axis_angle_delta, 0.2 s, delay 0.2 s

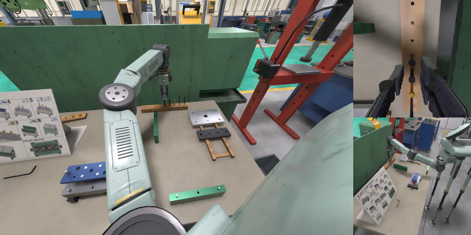R 788 -351 108, 0 0 -100, 88 -47 0, 25. Base. Camera 224 -48 504, 61 -42 -67, -57 -82 0

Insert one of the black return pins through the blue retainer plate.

position: 0.1 0.0 -2.2; rotation: -0.04 0.11 -0.99 0.4
base: 0.0 0.0 0.0
